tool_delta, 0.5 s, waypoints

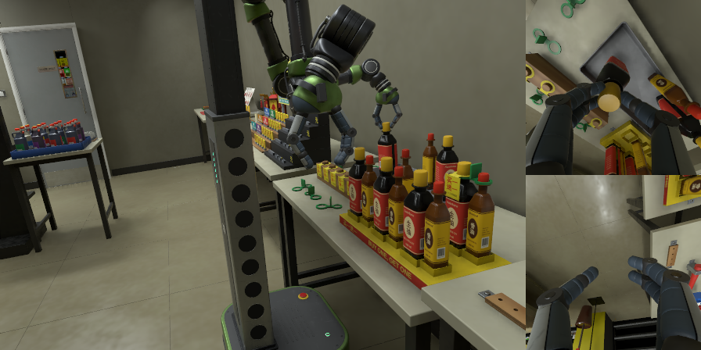R 96 177 657, 3 98 -21, 100 -1 9, 42, tips 0 -30 145, 12 29 147, -12 29 146. L 488 285 1499, 1 100 0, 83 -1 -55, 20, tips 0 16 144, 12 -19 146, -12 -22 147. Base. Camera 536, -3 29 96, 99 10 0

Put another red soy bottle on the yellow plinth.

R500499500500500500501t500501500i500500500m500500500 L470527465499499534485t500469481i500528487m500531486 B500500500
